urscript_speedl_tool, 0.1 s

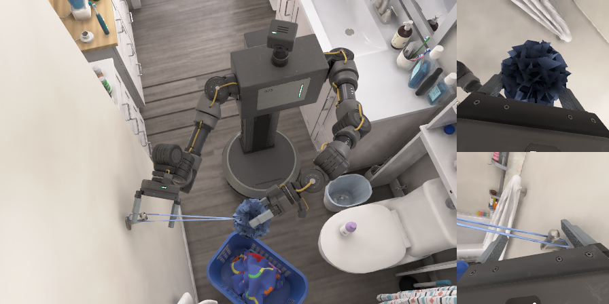R -266 1080 224, -19 24 -95, -80 -61 1, 110. L 36 1087 239, -85 27 -45, 3 -83 -56, 94. Camera 2559, -3 92 38, 100 4 0

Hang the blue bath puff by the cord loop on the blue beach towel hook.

speedl(in_tool([0.001, 0.003, -0.002, 0.02, 0.01, -1.65]), a=5) # right
rq_move(0) # right
speedl(in_tool([0.003, 0.001, -0.002, -0.03, 0.05, -0.01]), a=5) # left
rq_move(125) # left
